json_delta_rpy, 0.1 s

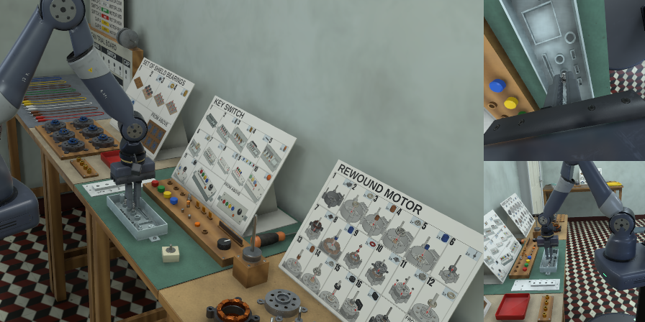R 384 -186 43, 0 -1 -100, -97 26 0, 9. Base. Camera -453 -1259 747, 71 59 -38, 66 -75 8

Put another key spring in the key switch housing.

{"arm": {"position": {"x": 0.2, "y": -0.5, "z": -1.9}, "grip": 0.06}}
